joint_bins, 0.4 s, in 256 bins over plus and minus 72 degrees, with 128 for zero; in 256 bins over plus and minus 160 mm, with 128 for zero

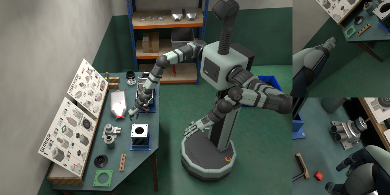R joints 96 -2 0 68 6 9 9, 633 -202 833, 1 0 -100, 99 -14 1, 15, tips 13 20 104, 13 59 105, 5 37 63, -9 34 55. L joints 152 74 50 118 68 -6 -60, 454 330 1153, -1 0 -100, -97 26 1, 25, tips 46 -87 63, 22 -121 81, 4 -129 85, -15 -122 82. Torso joints 823. Base. Camera 959 849 2060, -29 -67 -68, -89 45 -7

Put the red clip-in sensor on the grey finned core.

127 128 129 127 130 128 129 50 128 128 128 128 128 128 128 128 128 128 128 128 128 128 128 128 128 128 128 80 128 128 128 128 128 128 128 128 128 128 128 128 128 128 128 128
